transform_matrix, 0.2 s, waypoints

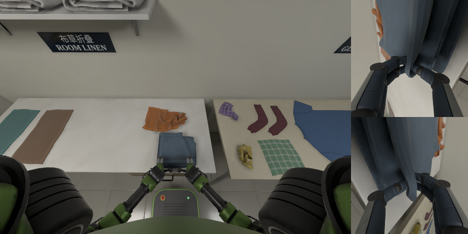R 364 -98 878, 79 0 -61, 61 0 79, 4, tips 0 -10 142, 12 11 145, -12 12 145. L 364 105 879, 79 0 -61, -61 0 -79, 0, tips 0 7 141, 12 -8 144, -12 -9 144. Base. Head 0 55. Camera 103 0 1803, 57 0 -82, 0 -100 0
right matrix: 0.000 0.609 0.793 0.364 1.000 0.004 -0.002 -0.098 -0.004 0.793 -0.609 0.878; gripper: 0.004; thumb: 0.000 -0.010 0.142; index: 0.012 0.011 0.145; middle: -0.012 0.012 0.145
left matrix: 0.004 -0.611 0.792 0.364 -1.000 -0.001 0.004 0.105 -0.001 -0.792 -0.611 0.879; gripper: 0.000; thumb: 0.000 0.007 0.141; index: 0.012 -0.008 0.144; middle: -0.012 -0.009 0.144
base: 0.000 0.000 0.000
head: 0.001 0.958

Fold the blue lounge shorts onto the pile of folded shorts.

right matrix: -0.002 0.614 0.789 0.358 1.000 -0.002 0.004 -0.098 0.004 0.789 -0.614 0.874; gripper: 0.000; thumb: 0.000 0.013 0.129; index: 0.012 -0.007 0.136; middle: -0.012 -0.008 0.136
left matrix: 0.004 -0.617 0.787 0.358 -1.000 -0.002 0.004 0.105 -0.001 -0.787 -0.617 0.874; thumb: 0.000 -0.013 0.130; index: 0.012 0.009 0.136; middle: -0.012 0.008 0.136
head: -0.002 0.958
